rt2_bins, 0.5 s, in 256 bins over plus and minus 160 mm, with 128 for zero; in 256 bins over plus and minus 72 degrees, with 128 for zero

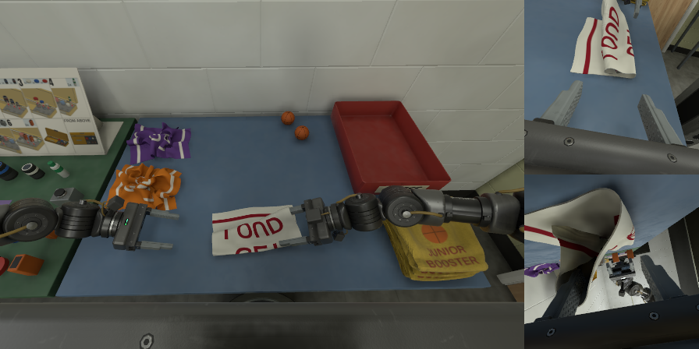R 345 -58 867, -3 91 -42, -100 -3 0, 72. L 337 247 867, 2 -91 -42, -100 -3 0, 72. Base. Head 0 54. Camera 123 0 1430, 58 0 -81, 0 -100 0

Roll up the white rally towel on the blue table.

0 123 128 115 107 127 128 105 134 118 128 150 129 128 108 128 128 128 128 128
